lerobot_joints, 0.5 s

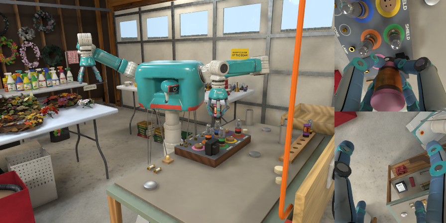R joints 116 76 -89 97 -61 98 134, 438 -310 364, 0 0 -100, 0 100 0, 126, tips 0 -73 123, 72 0 123, 0 72 123, -72 0 123. L joints 74 87 -63 107 -79 92 142, 425 399 217, 0 0 -100, -24 97 0, 23, tips 0 16 122, 19 0 122, 0 -21 122, -18 0 122. Torso joints 428. Base. Camera 1529 613 546, -89 -38 -27, -38 92 -4
{"right_j1.pos": 116.3, "right_j2.pos": 76.0, "right_j3.pos": -89.2, "right_j4.pos": 96.5, "right_j5.pos": -61.1, "right_j6.pos": 98.2, "right_j7.pos": 134.1, "right_grip.pos": 100, "right_thumb_x.pos": 0.0, "right_thumb_y.pos": -72.6, "right_thumb_z.pos": 123.2, "right_index_x.pos": 72.4, "right_index_y.pos": 0.0, "right_index_z.pos": 123.3, "right_middle_x.pos": 0.0, "right_middle_y.pos": 72.4, "right_middle_z.pos": 123.3, "right_ring_x.pos": -72.4, "right_ring_y.pos": 0.0, "right_ring_z.pos": 123.3, "left_j1.pos": 74.2, "left_j2.pos": 86.6, "left_j3.pos": -62.6, "left_j4.pos": 107.5, "left_j5.pos": -79.1, "left_j6.pos": 91.6, "left_j7.pos": 142.2, "left_grip.pos": 19, "left_thumb_x.pos": 0.0, "left_thumb_y.pos": 16.1, "left_thumb_z.pos": 121.6, "left_index_x.pos": 18.7, "left_index_y.pos": 0.0, "left_index_z.pos": 121.9, "left_middle_x.pos": 0.0, "left_middle_y.pos": -20.8, "left_middle_z.pos": 122.2, "left_ring_x.pos": -18.0, "left_ring_y.pos": 0.0, "left_ring_z.pos": 121.9, "t1.pos": 428.4, "forward.pos": 0.0, "left.pos": 0.0, "turn_left.pos": 0.0}

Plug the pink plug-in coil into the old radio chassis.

{"right_j1.pos": 116.4, "right_j2.pos": 76.0, "right_j3.pos": -89.2, "right_j4.pos": 96.6, "right_j5.pos": -61.0, "right_j6.pos": 98.2, "right_j7.pos": 134.2, "right_grip.pos": 100, "right_thumb_x.pos": 0.0, "right_thumb_y.pos": -72.5, "right_thumb_z.pos": 123.2, "right_index_x.pos": 72.3, "right_index_y.pos": 0.0, "right_index_z.pos": 123.3, "right_middle_x.pos": 0.0, "right_middle_y.pos": 72.4, "right_middle_z.pos": 123.3, "right_ring_x.pos": -72.3, "right_ring_y.pos": 0.0, "right_ring_z.pos": 123.3, "left_j1.pos": 71.9, "left_j2.pos": 68.7, "left_j3.pos": -67.0, "left_j4.pos": 101.5, "left_j5.pos": -89.2, "left_j6.pos": 86.4, "left_j7.pos": 151.4, "left_grip.pos": 7, "left_thumb_x.pos": 0.0, "left_thumb_y.pos": -15.0, "left_thumb_z.pos": 96.6, "left_index_x.pos": -24.3, "left_index_y.pos": -1.0, "left_index_z.pos": 80.9, "left_middle_x.pos": 0.0, "left_middle_y.pos": 23.1, "left_middle_z.pos": 79.7, "left_ring_x.pos": 25.0, "left_ring_y.pos": -1.0, "left_ring_z.pos": 80.9, "t1.pos": 428.3, "forward.pos": 0.0, "left.pos": 0.0, "turn_left.pos": 0.0}
